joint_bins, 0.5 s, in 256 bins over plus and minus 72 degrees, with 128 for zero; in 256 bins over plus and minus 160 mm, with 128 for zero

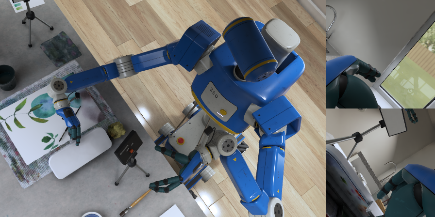R joints 33 37 7 65 -74 83 91, 648 -282 870, 39 56 -73, 7 77 63, 23, tips 15 20 124, 15 73 125, 6 44 75. L joints 74 54 -27 125 36 -85 140, 580 63 1277, 64 -75 -16, -76 -65 -1, 96, tips 15 12 123, 21 -106 124, 4 -106 125. Torso joints 507. Base. Camera 880 187 2393, -36 -20 -91, -73 67 14

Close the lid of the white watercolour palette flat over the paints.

127 129 123 125 124 127 121 99 128 122 128 128 132 128 128 128 128 128 128 128 128 128 128 128 255 128 128 128 128 128 128 128 128 128 128 128 128 128
